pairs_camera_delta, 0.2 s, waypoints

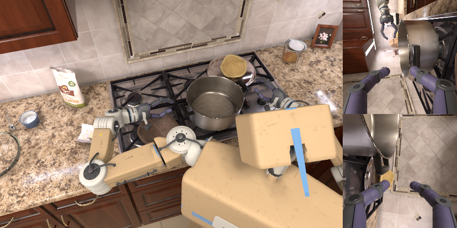R 385 -128 1175, -55 -55 63, -10 -70 -71, 36, tips 0 -27 146, 0 26 147. L -7 -32 1113, 91 -22 34, -12 66 74, 36, tips 0 26 146, 0 -26 146. Camera 1061, -3 -61 -79

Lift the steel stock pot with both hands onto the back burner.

R: position x=+1 y=+12 z=+15 rotation rx=+0.1 ry=+0.0 rz=+0.1 grip=+1 thumb thumb_x=+0 thumb_y=+0 thumb_z=+0 index index_x=+0 index_y=+0 index_z=+0 | L: position x=+1 y=+13 z=+16 rotation rx=+0.0 ry=+0.1 rz=+0.0 grip=-1 thumb thumb_x=+0 thumb_y=+0 thumb_z=+0 index index_x=+0 index_y=+0 index_z=+1
